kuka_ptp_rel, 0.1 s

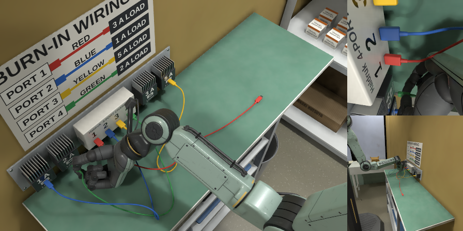R joints 50 11 93 40 -74 134, 591 -354 84, 100 -1 -7, -7 12 -99, 0, tips 21 46 128, 25 65 131, 9 54 76, -14 52 68. Torso joints 710. Base. Camera 443 101 928, -12 -55 -82, -98 21 0

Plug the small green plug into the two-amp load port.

PTP_REL {A1 0.23, A2 0.18, A3 -0.38, A4 0.14, A5 0.02, A6 -0.31}
